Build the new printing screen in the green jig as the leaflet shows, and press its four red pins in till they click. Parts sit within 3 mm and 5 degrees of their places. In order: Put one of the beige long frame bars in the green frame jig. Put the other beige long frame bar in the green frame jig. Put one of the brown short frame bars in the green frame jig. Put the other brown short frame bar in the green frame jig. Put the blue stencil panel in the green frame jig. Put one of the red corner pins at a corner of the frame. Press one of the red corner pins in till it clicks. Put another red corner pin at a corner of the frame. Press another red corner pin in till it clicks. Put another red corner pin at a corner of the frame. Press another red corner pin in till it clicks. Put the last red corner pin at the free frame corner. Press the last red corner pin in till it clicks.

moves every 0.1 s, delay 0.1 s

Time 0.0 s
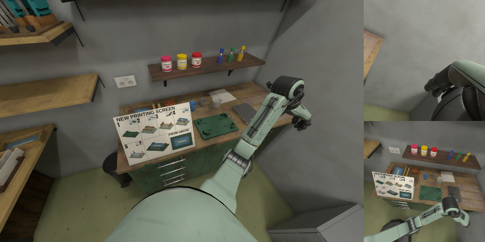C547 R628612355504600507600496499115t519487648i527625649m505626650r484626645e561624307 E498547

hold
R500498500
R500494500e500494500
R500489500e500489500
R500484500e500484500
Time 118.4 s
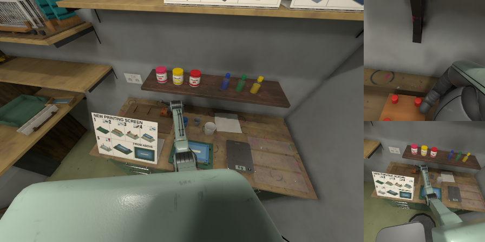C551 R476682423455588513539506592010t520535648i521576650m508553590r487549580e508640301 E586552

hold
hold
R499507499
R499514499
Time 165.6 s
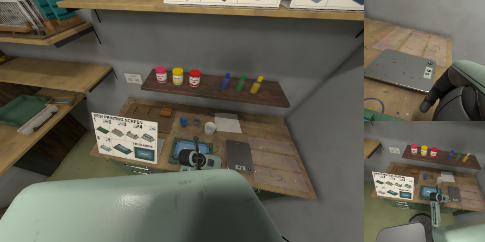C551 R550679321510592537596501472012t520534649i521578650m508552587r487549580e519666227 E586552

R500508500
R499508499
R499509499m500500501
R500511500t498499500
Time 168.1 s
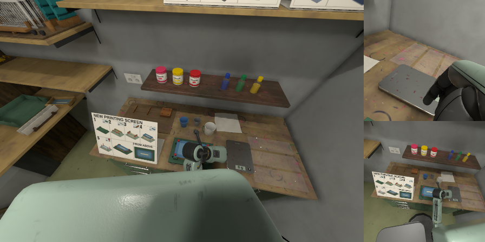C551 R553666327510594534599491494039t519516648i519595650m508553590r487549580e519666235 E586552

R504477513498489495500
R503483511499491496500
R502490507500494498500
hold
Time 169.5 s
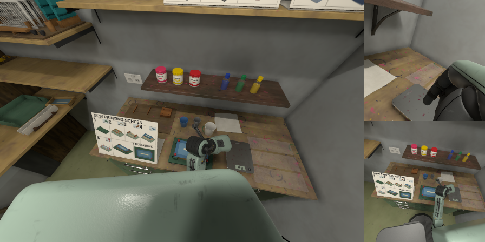C551 R555654334511594533598484514039t519516648i519595650m508553590r487549580e519666244 E586552

done
